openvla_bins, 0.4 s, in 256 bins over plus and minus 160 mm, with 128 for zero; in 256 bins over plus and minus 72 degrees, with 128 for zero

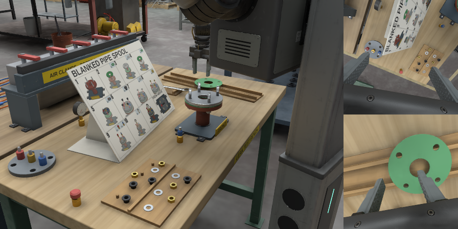R 138 -197 1536, 1 91 42, 81 24 -53, 60. L -222 -295 874, 1 91 42, 96 11 -25, 110. Base. Camera 541, 0 -91 -42

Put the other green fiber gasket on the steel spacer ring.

128 129 130 128 129 128 140 128 128 128 128 128 128 255 128 128 128
